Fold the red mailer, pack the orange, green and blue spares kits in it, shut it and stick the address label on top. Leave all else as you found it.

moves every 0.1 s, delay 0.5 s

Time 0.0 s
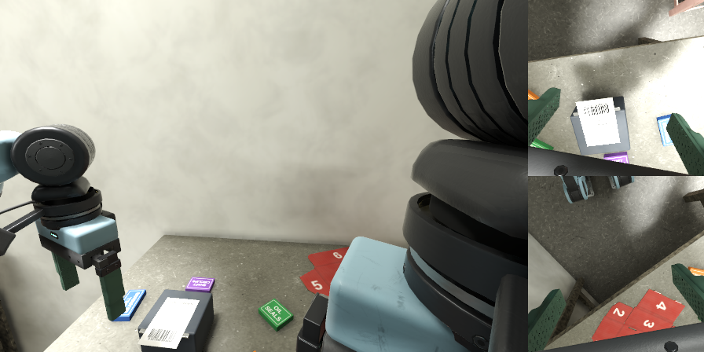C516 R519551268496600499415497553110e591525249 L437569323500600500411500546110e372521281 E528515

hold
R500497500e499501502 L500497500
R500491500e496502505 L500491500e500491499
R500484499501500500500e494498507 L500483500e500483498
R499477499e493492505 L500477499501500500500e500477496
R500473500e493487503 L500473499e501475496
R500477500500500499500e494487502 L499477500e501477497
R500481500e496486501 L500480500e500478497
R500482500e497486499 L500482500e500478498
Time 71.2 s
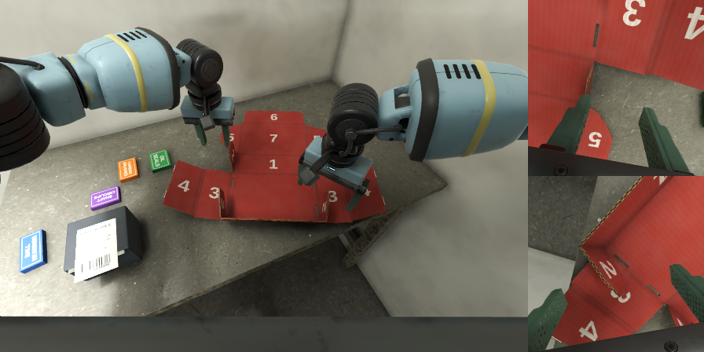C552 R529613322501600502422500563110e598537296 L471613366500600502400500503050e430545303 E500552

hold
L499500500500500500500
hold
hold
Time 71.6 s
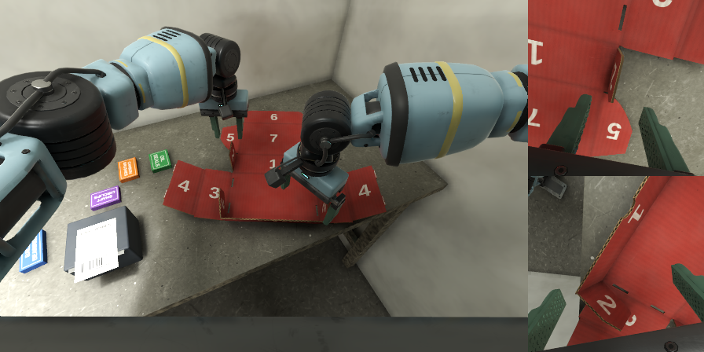C552 R520614317500600500434500575110e592537299 L477614373500600500400500503050e447549303 E500552

hold
R501501500
hold
hold
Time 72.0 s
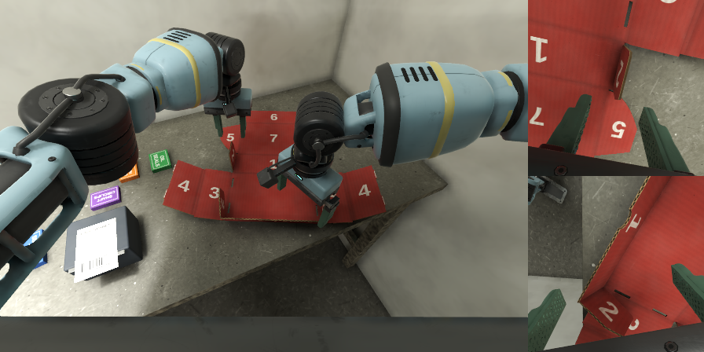C552 R519613317501600500435500576110e592537299 L477613373500600500400500503050e448549303 E500552

R500506500 L500516500500500500496
R500512500 L499533500
R500516500500501500500 L500537500500500500483
R499518501 L501524499500500500500e524517492
R499520500 L502513498500500500484e516510495
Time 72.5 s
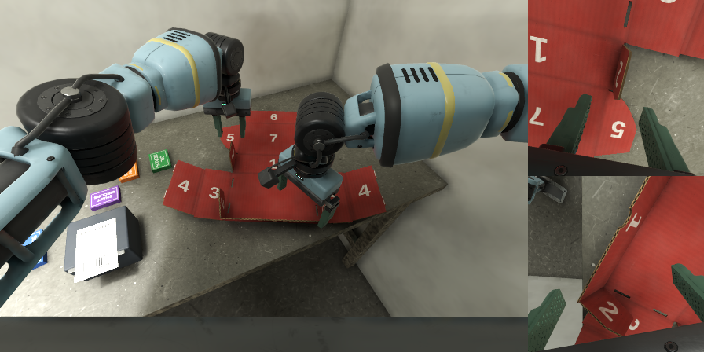C552 R519614317500600500434500576110e592537299 L477613373500600500400500503050e448549303 E500552

R500520499500500501500 L501505499e507504497
R500519499 L501502499e504502499
R500511501 L501500500
hold
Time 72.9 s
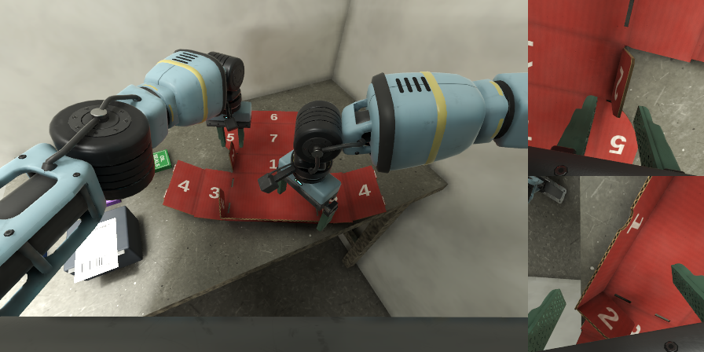C552 R519620317500600500435500576110e591541299 L477627373500600500400500502029e456558300 E500552

hold
L500499500500500500484
hold
hold
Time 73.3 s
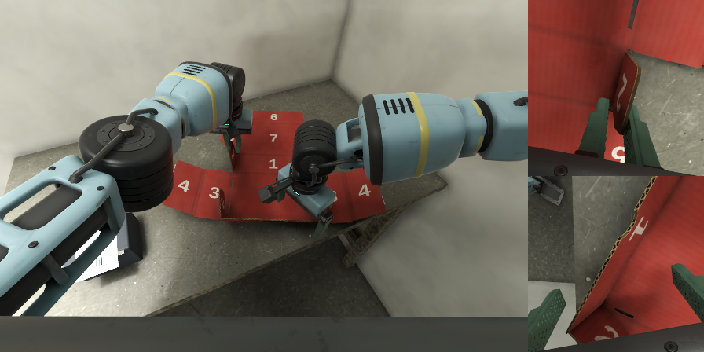C552 R519628317500600500435500576110e590545299 L478628373500600500400500502016e459559299 E500552

hold
hold
hold
hold
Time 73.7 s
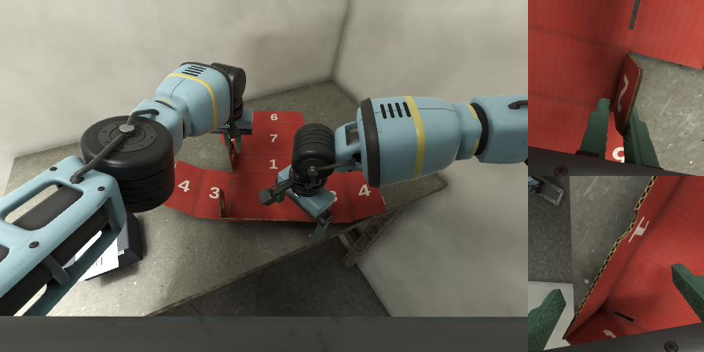C552 R519628317500600500435500576110e590545299 L478628373500600500400500502003e459559299 E500552

R500501501 L499500500500501500507
R500508510
R500515520
R501519523
R501520520 L501500500500500500500
R501519511
R500516504
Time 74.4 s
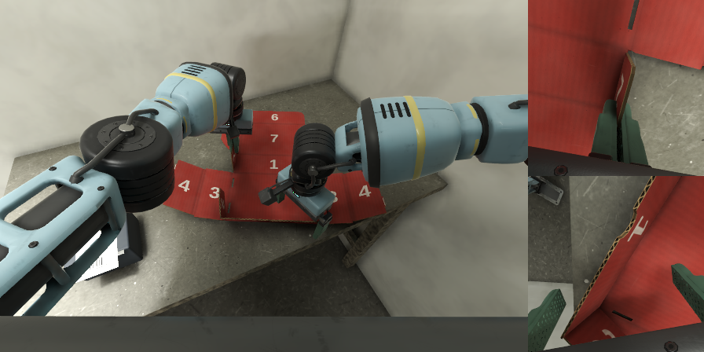C552 R519628318500600500435500576110e590546300 L477628373500600500400500503002e458559299 E500552

R500510501 L501497498e480493506
L501494495e464487510
R501508500 L500492492
L500490488
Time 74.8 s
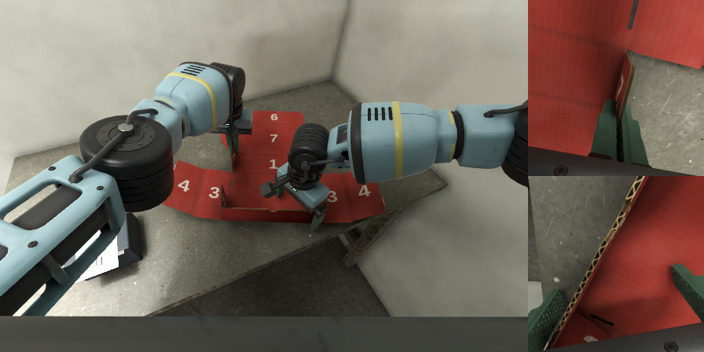C552 R519636327500600499435500576110e586552300 L477628373500600500400500502002e458559299 E500552

L501489485499501500500
L501489484500501500500
L502491484503501499500
L502493486508502499500
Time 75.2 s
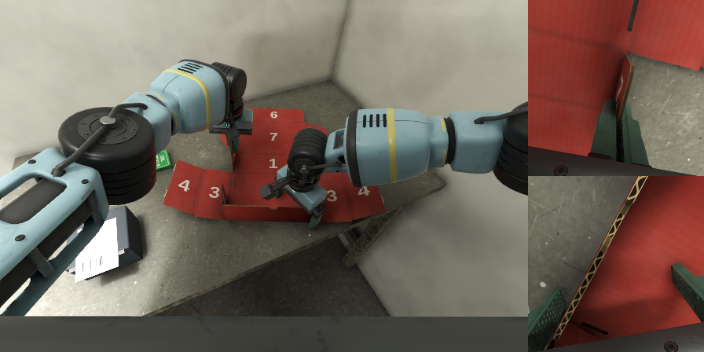C552 R519638327498600502435498576109e587552300 L477627371500600502400500502003e447555302 E500552

L503495486513502499500e468480498
L503496487516502498500e470479496
L503497487516502498500
L503499488517502498500
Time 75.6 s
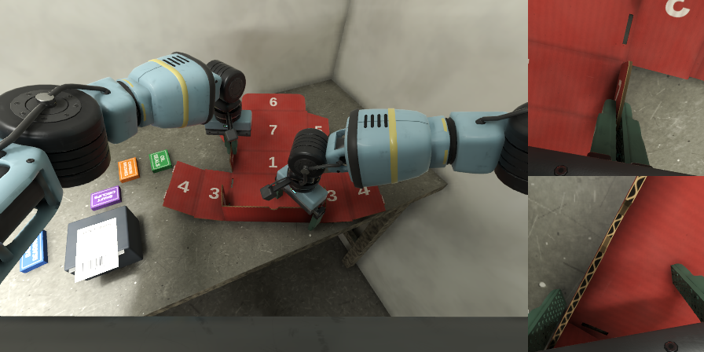C552 R519638327498600501434498575109e587552300 L477623366499600504400499501003e433549303 E500552

L503500488517502499500
L503502488517502499500
L504503488517502498500
L504504488517502498500e492507498
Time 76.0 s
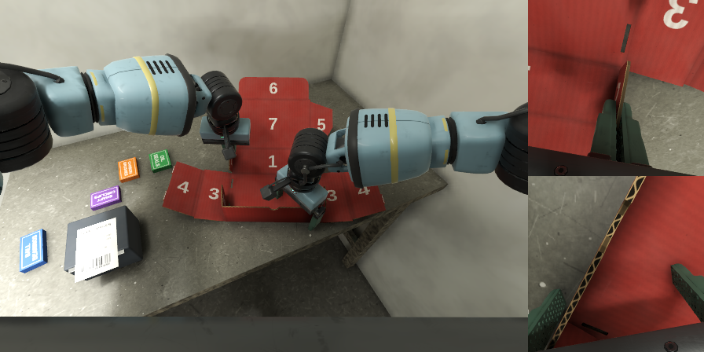C552 R519638327498600501434498575109e587552300 L476622362499596527400499501003e420541302 E500552

L504505489517502499500e496511499
L504506490517502499500e498516500
L504506491515502499500e499518500
L504506492514503499500e500519499
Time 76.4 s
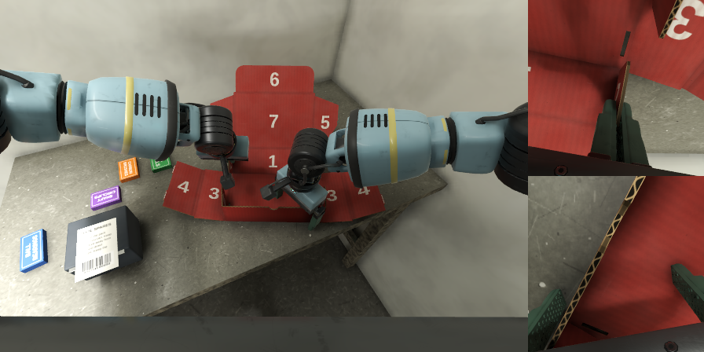C552 R519638327498600501434498575109e587552301 L476621357500584554400499501003e414540300 E500552

L505507493513503499500e502517499
L505507494510502499500e502518499
R501508500498501499500 L505507496507502499500e499518498
hold
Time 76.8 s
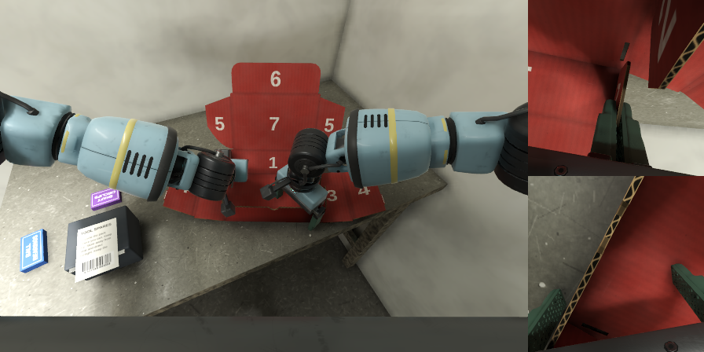C552 R519638327498600502435498576109e587552301 L476623352500563578400499500003e413546300 E500552

hold
hold
L504507497498503500500
L504508496496503500500
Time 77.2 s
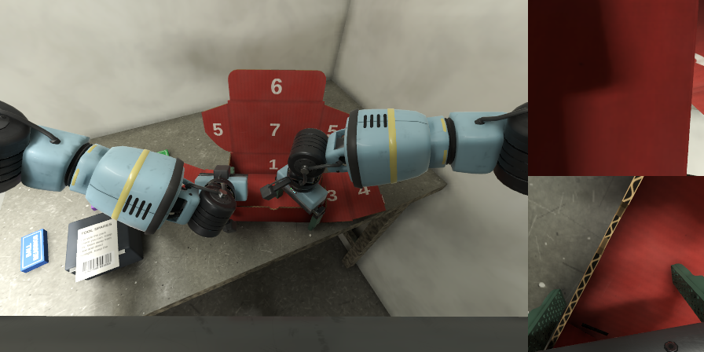C552 R519638328499600502435498576109e587552301 L476624350500549587400500500003e413554300 E500552

L504509495495503500500
L505509495495502500500
L505509495496502500500
hold
hold
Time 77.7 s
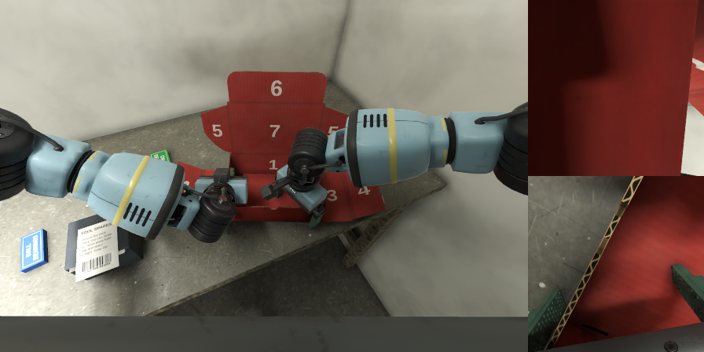C552 R519638328498600502435498576109e587552301 L476625350500549587400500501003e413554300 E500552

hold
R501486496498500499500
R502465493e506476500
R502452496
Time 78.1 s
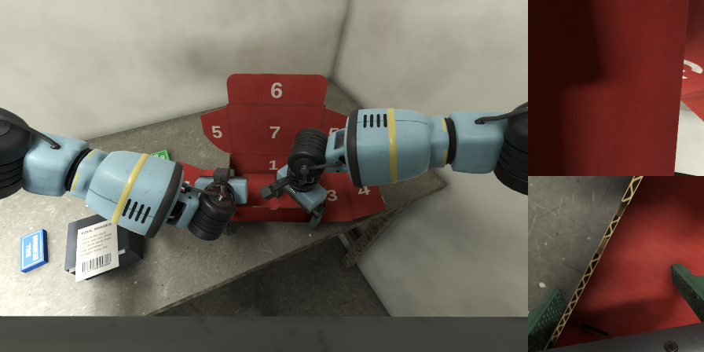C552 R519638328499600502435498576109e587552301 L476625350500552585400500500003e412554300 E500552

R505454497499498499483
R513462502500492501500
R520471506501485502463
R528480509501479503500
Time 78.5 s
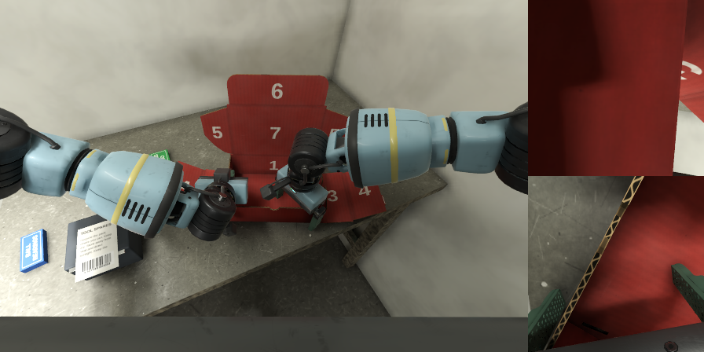C552 R519634326499600501435499576110e588547300 L477625348502554584400500502003e412554299 E500552

R533486512501476504466
R536490513501475503500
R538491512501475503470
R540493512501479506500e531500479
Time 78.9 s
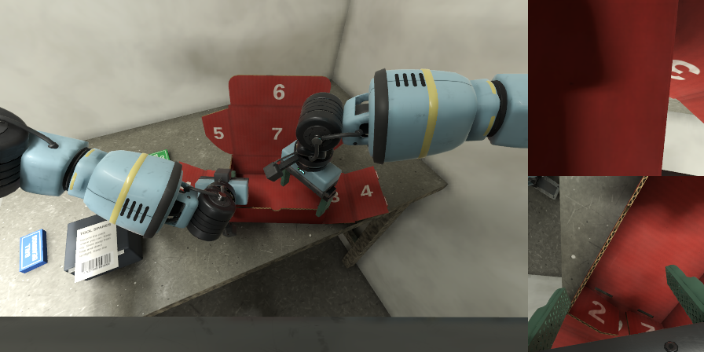C552 R524615326498600501429498570086e596538297 L477625348502554584400500502002e412554299 E500552

R542497512502484508477
R544500512502488509500
R544504510502491510489
R543511508501495512500
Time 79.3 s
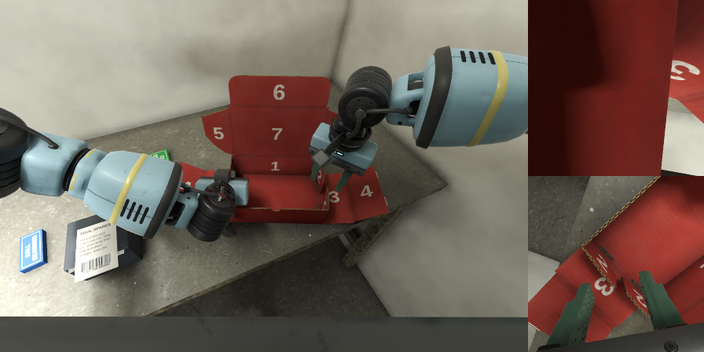C552 R538609331493600501409493540038e609538290 L477625348502554584400500502002e412554299 E500552

R540517506500500514500
R534525503499504516500
R528533501498506516500
R519539501498506515500e505521491
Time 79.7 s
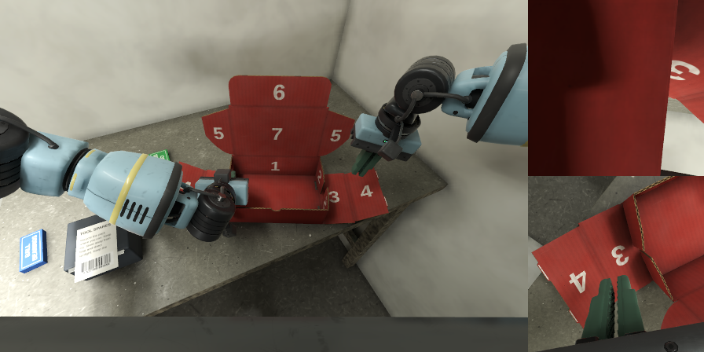C552 R557608336480598500404480518000e623541279 L477625348502554584400500502002e412554299 E500552

R511539501498505513500
R504525501499503507500
R501509500
hold
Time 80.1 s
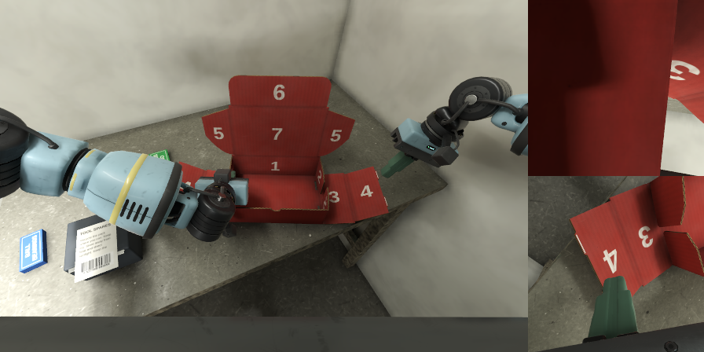C552 R574617338459591500411460520000e631550269 L477625348502554584400500503002e412554299 E500552

R500501500500500500500
hold
R498501500500500501500
R487506499499501507500
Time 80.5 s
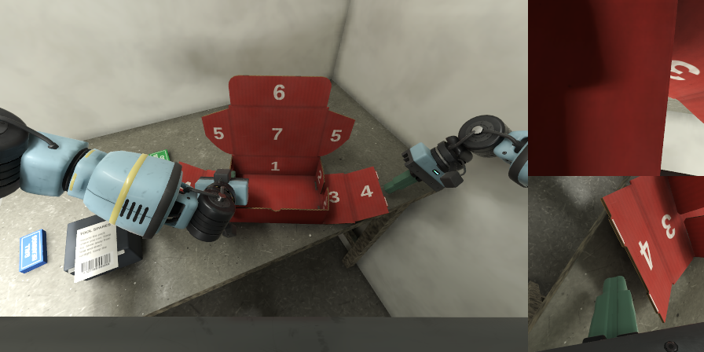C552 R578630338445584501419447526000e631556268 L477625348502554584400500502002e412554299 E500552

R476511498499502513500
R472508499500501513500
R474498500500500511500
R475484501500500507500
